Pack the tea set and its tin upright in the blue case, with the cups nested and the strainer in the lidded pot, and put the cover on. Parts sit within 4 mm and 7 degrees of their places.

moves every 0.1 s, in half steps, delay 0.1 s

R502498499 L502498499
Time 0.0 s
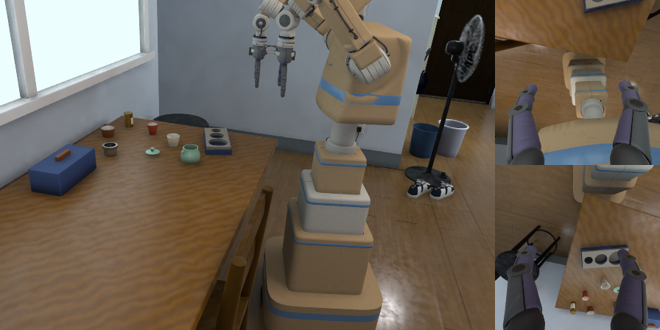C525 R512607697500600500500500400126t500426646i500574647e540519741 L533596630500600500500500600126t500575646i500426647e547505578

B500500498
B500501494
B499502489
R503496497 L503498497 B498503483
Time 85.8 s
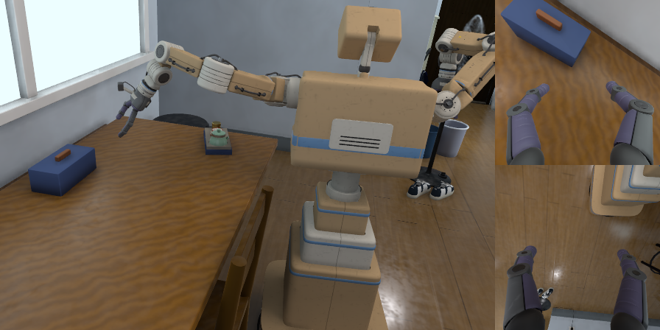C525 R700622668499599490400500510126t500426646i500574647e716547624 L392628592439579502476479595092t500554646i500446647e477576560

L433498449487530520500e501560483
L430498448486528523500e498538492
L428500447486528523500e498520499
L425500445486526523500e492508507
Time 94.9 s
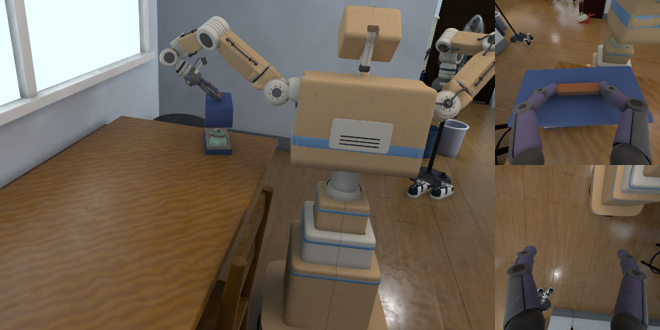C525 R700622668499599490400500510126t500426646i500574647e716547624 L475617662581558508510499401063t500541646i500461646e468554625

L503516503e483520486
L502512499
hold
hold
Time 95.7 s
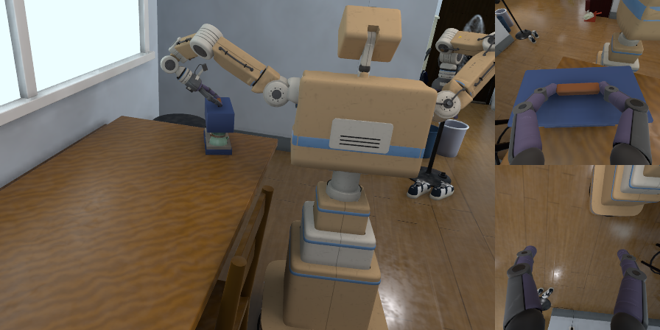C525 R700622668499599490400500510126t500426646i500574647e716547624 L474625664581558511513500401063t500541646i500461646e463562623

L501544498e481536487
L501536498
L501526498
L502516499
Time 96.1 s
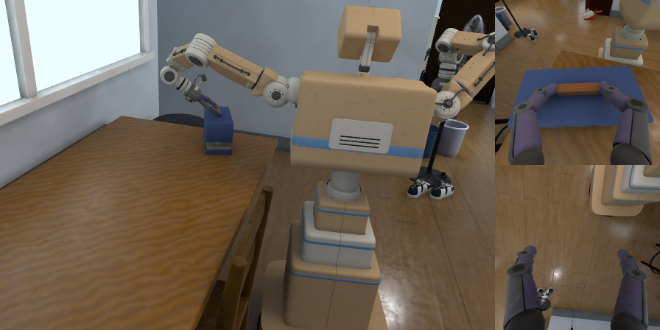C525 R700622668499599490400500510126t500426646i500574647e716547624 L474635664581558510513500401063t500541646i500461646e460568621

L502506499
L501500498
hold
hold
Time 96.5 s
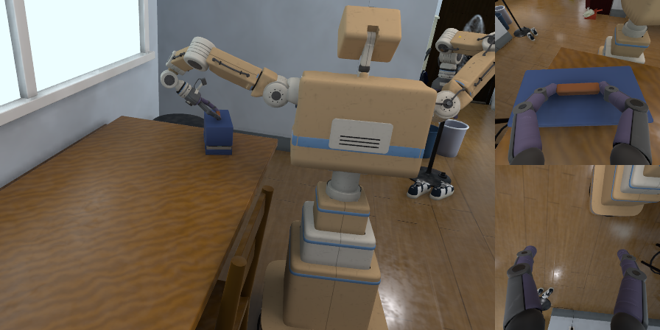C525 R700622668499600490400500510126t500426646i500574647e716547624 L474637664581558511513500401063t500541646i500461646e460569621

L503498497502500499500
L503500497502500501500
L503506497
L501510498
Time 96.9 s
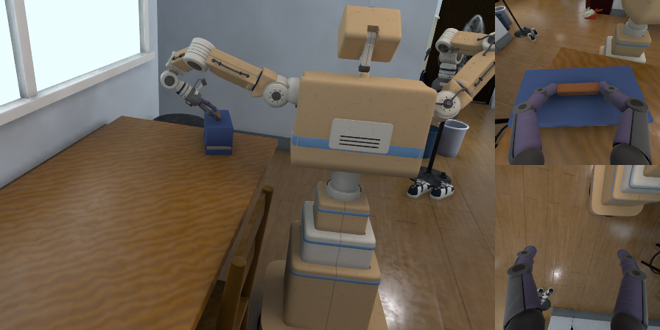C525 R700622668499599490400500510126t500426646i500574647e716547624 L474637664581558511513501401063t500541646i500461646e459570620

L501512498
L501512498
L503506497
hold
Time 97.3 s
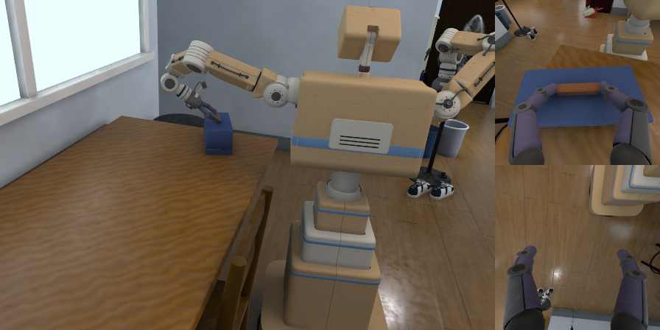C525 R700622669499599490400500510126t500426646i500574647e716547624 L474641664581558511513501401063t500541646i500461646e459573620

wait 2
Lt500484497i500524495
Lt500500499i500501500
Lt500502500i500498500
Lt500504500i500496500
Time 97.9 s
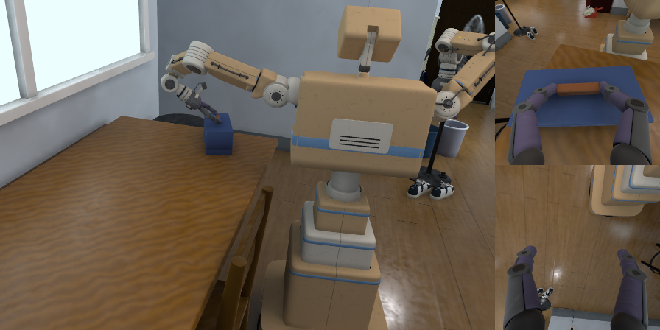C525 R700622668499599490400500510126t500426646i500574647e716547624 L474641664581558511513501401066t500543645i500460647e459573620

Lt500506500i500492500
Lt500506500
Lt500503500i500495500
L501498498i500499500
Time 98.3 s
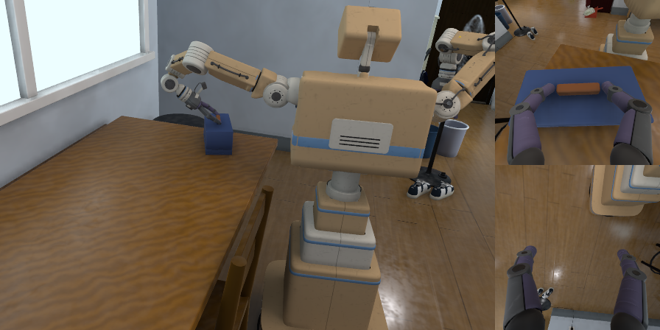C525 R700622668499600490400500510126t500426646i500574647e716547624 L474641664581558511513501401080t500549646i500453647e459573620

Lt500499500
hold
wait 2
L501470498t500510500i500490500
L505442496
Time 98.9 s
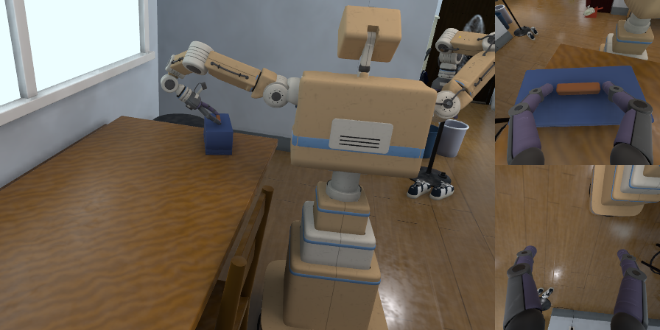C525 R699622668499599490400500510126t500426646i500574647e716547624 L474639664581558511513501401083t500550646i500451647e459571620

L513424488
L524416476t500503500e520446461
L540424459e516456428
L550440445i500499500e512476407
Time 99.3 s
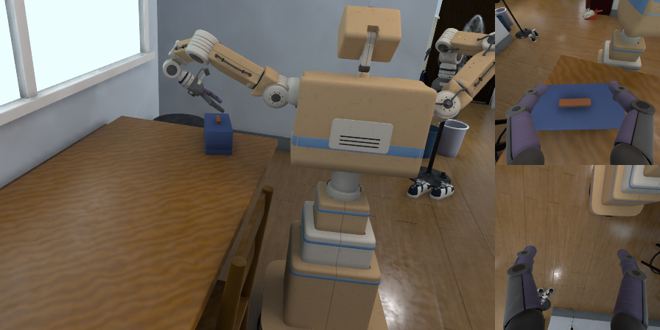C525 R700622668499599490400500510126t500426646i500574647e716547624 L479623659580559512513501401099t500558646i500443647e463561610

L550452443e514486408
L546462451e515494425
L537472464e512500448
L526480475e509502466
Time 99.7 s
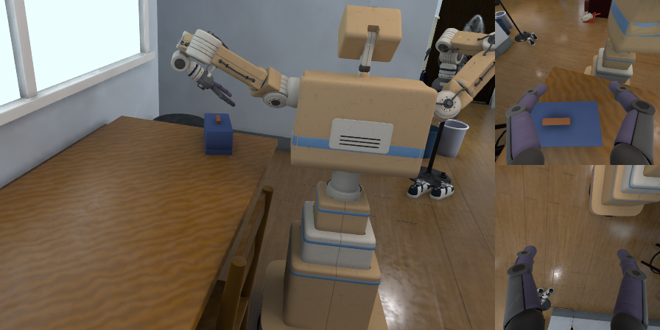C525 R700622668499600490400500510126t500426646i500574647e716547624 L488614649580559512514501401100t500559646i500442647e466559593

L514488485
hold
hold
hold
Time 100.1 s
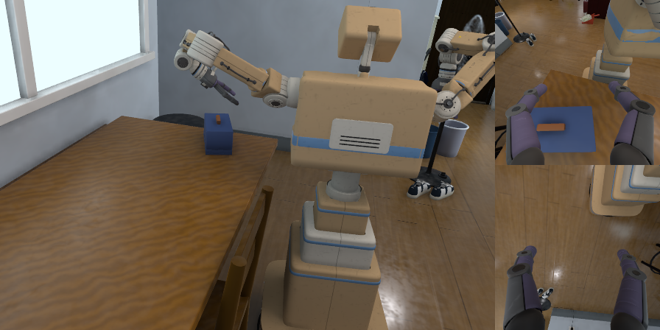C525 R700622668499599490400500510126t500426646i500574647e716547624 L490613647580558511513501401100t500559646i500442647e467559590

hold
hold
hold
hold
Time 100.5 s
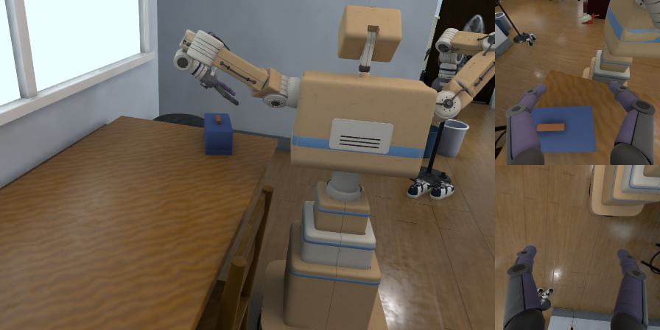C525 R700622668499600490400500510126t500426646i500574647e716547624 L490613647581558511513501401100t500559646i500442647e467559591

hold
hold
hold
hold
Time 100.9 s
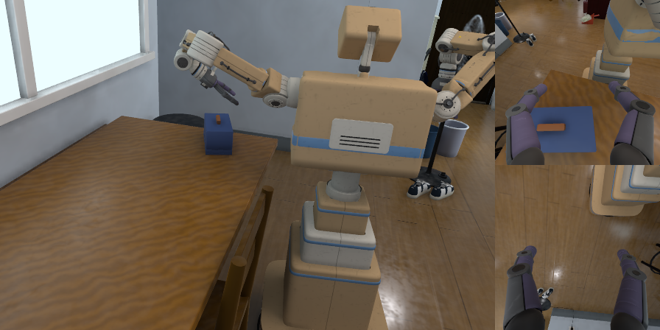C525 R700622668499600490400500510126t500426646i500574647e716547624 L490613647581558511513501401100t500559646i500442647e467559591

done
